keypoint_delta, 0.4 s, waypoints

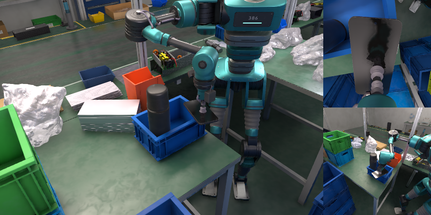R 115 527 705, -1 100 -8, 83 5 56, 0. Camera 1447, -3 58 81, 100 5 0

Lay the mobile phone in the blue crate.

R462504543521499489504500503
